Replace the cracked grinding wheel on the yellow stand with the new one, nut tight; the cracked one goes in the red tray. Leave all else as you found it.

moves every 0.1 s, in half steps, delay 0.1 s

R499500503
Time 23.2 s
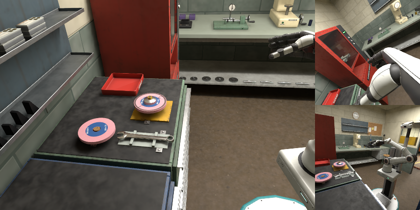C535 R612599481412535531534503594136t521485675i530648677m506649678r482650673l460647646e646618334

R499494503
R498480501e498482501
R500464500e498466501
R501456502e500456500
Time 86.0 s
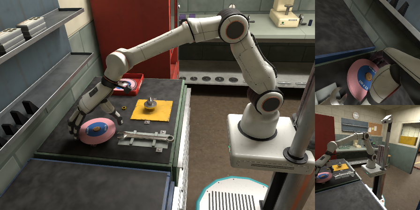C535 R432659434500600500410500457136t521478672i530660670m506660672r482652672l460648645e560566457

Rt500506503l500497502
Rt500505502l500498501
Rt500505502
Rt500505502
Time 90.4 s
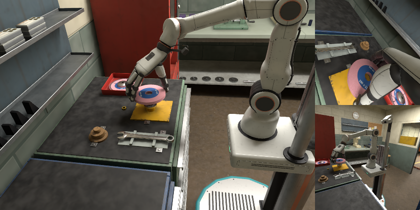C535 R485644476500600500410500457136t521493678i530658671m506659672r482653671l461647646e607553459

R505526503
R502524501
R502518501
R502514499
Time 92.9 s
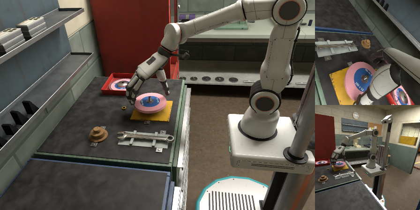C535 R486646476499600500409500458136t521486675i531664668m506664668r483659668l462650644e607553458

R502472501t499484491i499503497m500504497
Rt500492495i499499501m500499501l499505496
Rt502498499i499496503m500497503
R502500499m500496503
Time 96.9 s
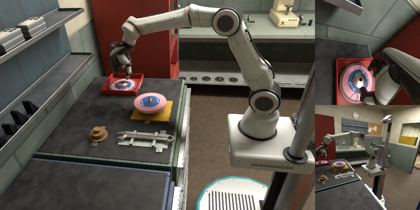C535 R445651533506600493432509572038t521525668i522608669m509562606r486557594l470556584e562566477

R501518498
R501536498
R502542499
R502536499
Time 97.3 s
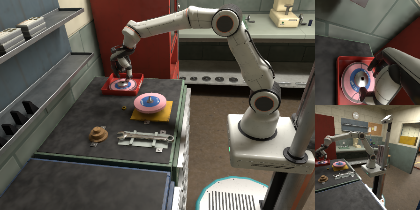C535 R445657532506600493431509572038t521525668i522608669m509562606r486557594l470556584e561567478

R504532499
R504528499
R502524499
R503532497
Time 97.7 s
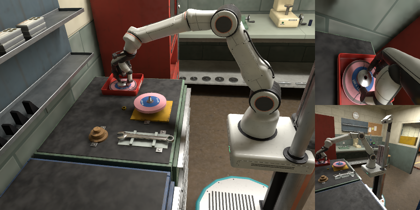C535 R444662533505600494431508572037t521525668i522606667m509562606r486557594l470556584e561567478

R505532496
Ri499504503
Ri499505504
Ri499506504
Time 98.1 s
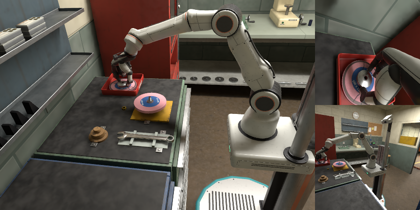C535 R444662533503600496431505572037t521525668i521604667m509562606r486557594l470556584e561567478

Rt500502495i500501496
Rt501505490i501498492
Rt502505490i502497491
R505518495t500500501i501494495
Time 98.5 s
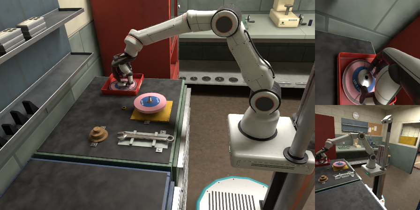C535 R444664533504600495431507572032t522529659i523604658m509562606r486557594l470556584e561568478

Rt500502502i500497501m500500499
Rt500508501i501492501m500500496r500500497l500500497
Rt501513497i502487498m500499495r500500496l501500496
Rt501515496i502486497m500500495r500500496
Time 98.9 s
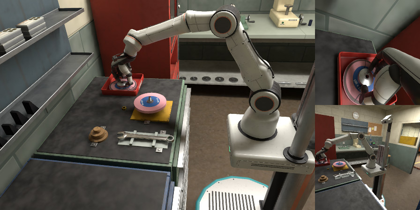C535 R444664533505600494431508572031t522530661i523603658m509562602r486557591l470556582e560568478

R505510496499500498500t502515494i502486495m500500495r500500496l501501496
R505510496m500500496r500500496
Rm500500496r500501496l501501497
Ri502487497m500500496r500501496l500501497
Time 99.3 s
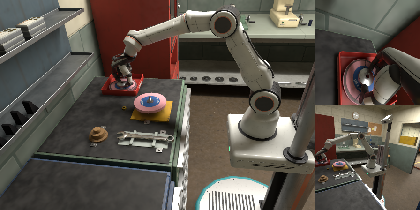C535 R444665533505600494431508572030t522530659i523602656m509562596r486557586l470557578e560568478

Rm500500496r500501496l500501497
Rm500500496r499501496l500501497
R505504496m500501496r499501497l500501497
R505500496
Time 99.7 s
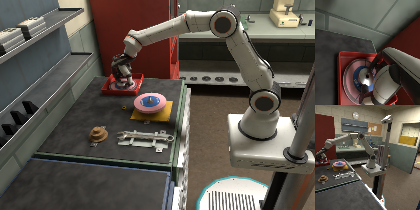C535 R444665533505600494431508572030t522530659i523602656m509562591r486558581l470558574e560568478

R505496496m500502498r500502498
R503492497
R503488497
R501482498t502513497r499502499l500501500
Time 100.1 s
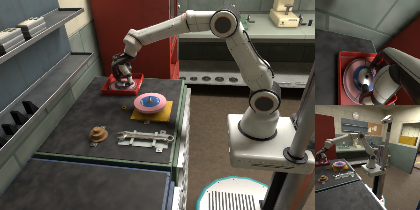C535 R445663532506600494432509572029t522532658i523601657m509564589r486560580l469559573e560568478

R502472499
R504456499
R508448492500496500500
R514450482500492500500
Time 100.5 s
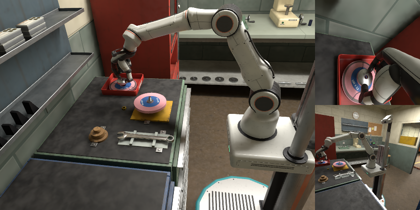C535 R445656531506600494431509572029t523532659i523600657m509564589r485561579l469560572e563566477

R525460464501482502500
R538472444501472502500
R545482436500468500500
R545484432500468500500
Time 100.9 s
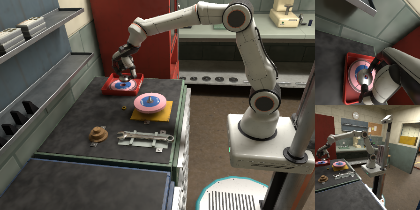C535 R452650521506600496418508557029t523532659i523600657m509564589r485561579l469560572e573560472

R544486434498468501500
R546484433498466499500
R546484433498466499500
R546486433498468499500
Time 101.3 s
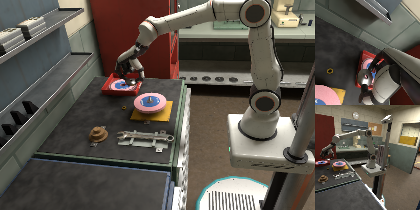C535 R462647506507600498407507535029t523532659i523600657m509564589r485561579l469560572e586556466

R546488433498468499500
R545490436498468499500
R545492436498468499500
R543494436498470499500
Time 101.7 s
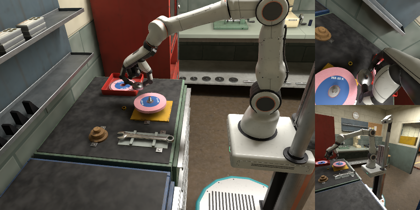C535 R471645492507600501401507512029t523532659i523600657m509564589r485561579l469560572e597554462

R541496439497470497500
R542496441497470497500
R540498441497472497500
R536498449497474497500t500514496
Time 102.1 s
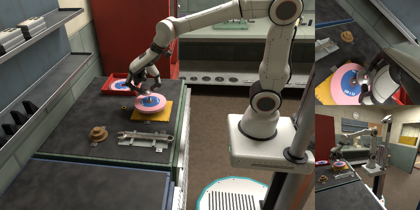C535 R480644479508600503401508489029t523532659i523600657m509564589r485561579l469560572e605553459

R521498471
R508498492498496499500
hold
R501498502498500499500
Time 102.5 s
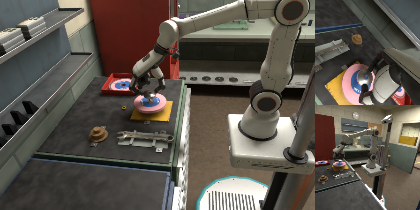C535 R483644475508600502402509483029t522532659i523600657m509564589r485561579l469560572e607553459

hold
R501498502497500497500
R498504509501500487500
R496512516502500479500
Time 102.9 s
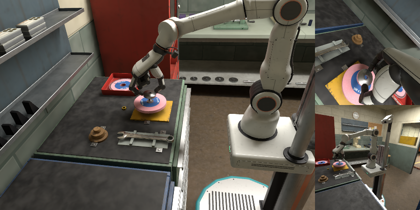C535 R483645476513599502402513483029t522532659i523600657m509564589r485561579l469560572e604553460

R497514511501500481500
R499512504
R502512501
R502512501
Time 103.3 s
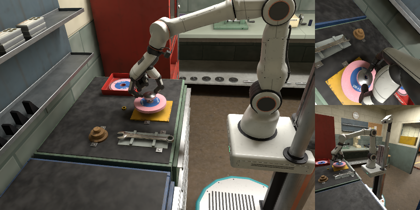C535 R483648477521598502404521483029t522532659i523600657m509564589r485561579l469560572e598553461

R502512501
R502510499
hold
hold
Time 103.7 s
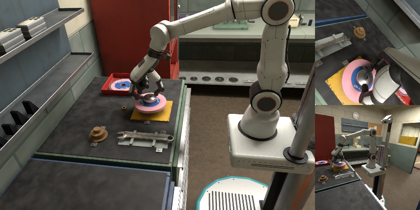C535 R483651477521598502404521483029t522532659i523600657m509564589r485561579l469560572e597554461

hold
R502502499
R502508501
R502512501
R500510500
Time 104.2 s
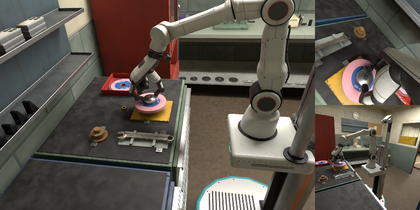C535 R483652477521598502404521483029t522532659i523600657m509564589r485561579l469560572e597554461

R500504500
R502500501
hold
hold
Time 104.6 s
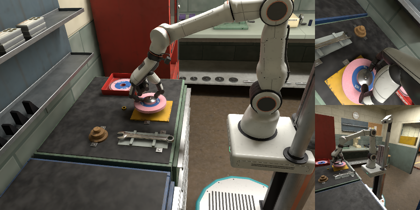C535 R483654477521598502404521483029t522532659i523600657m509564589r485561579l469560572e597554462

R502496499t500511496i501492498
R502494499t500504499i500497500
R502490499t500499501i500501500
R502486501t498499503
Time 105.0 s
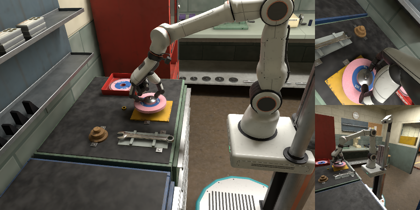C535 R483653477521598502404521483029t522532659i523601658m509564589r485561579l469560572e597554461

R502478501t499498504i500502500
R502470501t498495507i498505507m500499504r500499502l500499502
R502464499t499498502m500498509r500500505l501497507
R502464499t499499499i499503505m500497511r500498505l501498505
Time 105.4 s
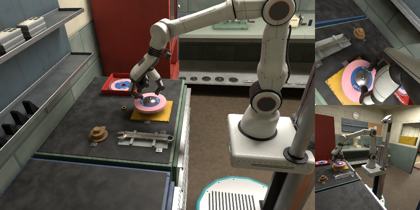C535 R483647477521598502404521483035t520528666i522605663m509563594r485560582l469558575e598553461

R502478499t499500498m500499510r500497509l501498507
Rt500499499m500500507l501498505
Rt502499500m500501504r500501505l501498504
Rr500500503l501500502
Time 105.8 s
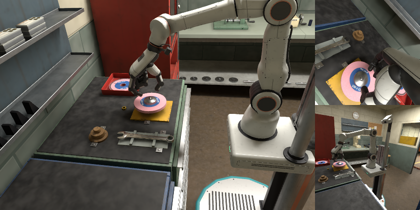C535 R483644477521598502404521483035t520528664i522606665m509562604r486558591l469555583e599553461

R501498502500496500500t502502495i501497495m500500501r500499503l501500502
R486498502497480503500t502508491i502491492
R472500504491462505500t502511492i502488493
R464502506489454505500t502509496
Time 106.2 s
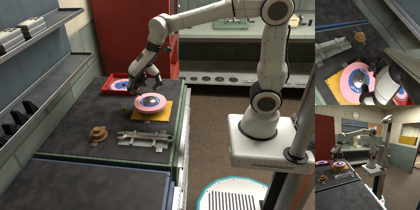C535 R479644477519598503407519467023t523535656i524597657m509562605r486557594l470555585e594554463

R462500506491452507500t500500499i500499498m500500499r500500499l500500499
R464500504491452507500t499493501i500498500m500501500r500501500l500501500
R466500503491452507500t500499500m500500501l500500501
R466500505491452507500i500500501m500500501r500500501l501500501
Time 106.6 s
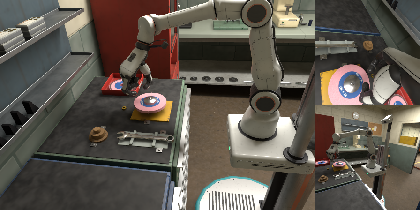C535 R470645478513599503425512434022t523534655i524594657m509562605r486558594l469556585e580557468

R466500505491454507500t502510498i501496498m500500498r500500498l501500498
R464502504493452506500t501503500i500499500m500501500r500499500l501500500
R464504504493452506500t500502499i500497499r500500499l500500499
R464510504495452505500t500504498i500495498m500500497r500501497l500501497
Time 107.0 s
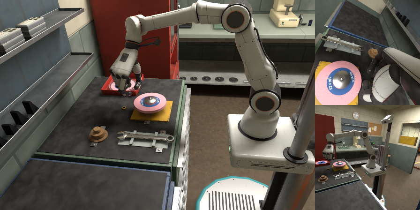C535 R462645479507600501454504411016t524540654i524592656m509562605r486557593l470555584e565565474

R464516506495452505500t500500501i500501500m500500501r500500501l500500501
R462524506497452505500t500499501
R461536509497454505500l500500502
R463548508499460504500i500500501
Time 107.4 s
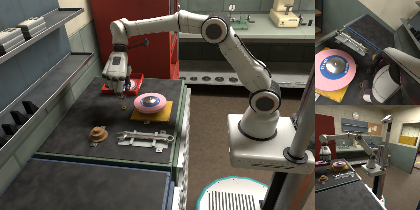C535 R453651480502600500490500401015t524541655i524593656m509562606r486557594l470556585e548578480

R471552508499470504500l501500500
R485534504501482502500
hold
hold
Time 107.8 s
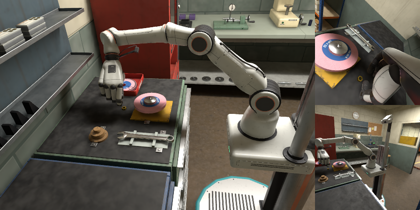C535 R448658481500600500505500400016t524540654i525593657m509562606r486557594l470556585e540586481

hold
R504520499500494500500
R508542498500490500500
R506544498500492500500
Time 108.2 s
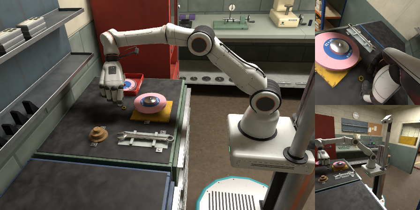C535 R449663481500600500509500400016t524540654i525593657m509562606r486557594l470556585e539587481

R506534498
R504528501
R502522501
R502512499
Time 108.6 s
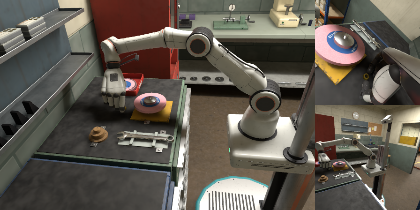C535 R449669481500600500510500401015t524540654i525592656m509562606r486557594l470556585e538588482

R502504499
hold
Ri499501501
Rt500503500i499498501
R502500501t500505500i500496501
hold
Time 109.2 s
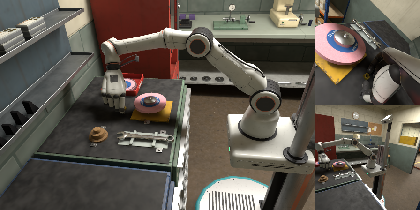C535 R449670481500600500510500401013t524542655i525591656m509562606r486557594l470556585e538588482

Rt500503500i500496500
R502500501t500502500i500496500
Rt500502500i500496501
Rt500503500i500496501
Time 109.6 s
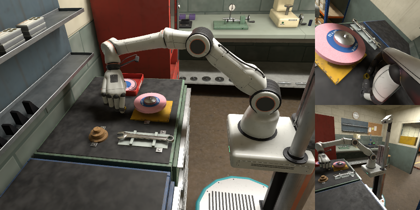C535 R449670481500600500510500401006t524546655i525586656m509562606r486557594l470556585e538588482

Rt500504500i500496501
Rt500501499i500499499m500500499r500500499
Rt501503498i501497498m500500496r500501496l500500497
Rt501506497i501494497m500499495r500500496l501500496
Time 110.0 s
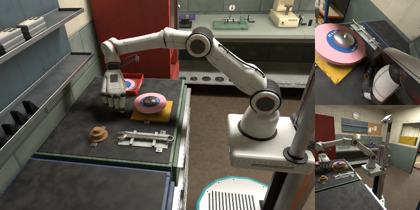C535 R449670481500600500510500401005t524547655i525584656m509562605r486557594l470556585e538588482

R502498501t501506497m500500495r500500496
R502498501t501507498i501493498m500500495r500500496l501501496
Rm500500496r500500496
Rm500500496r500501496l501501497
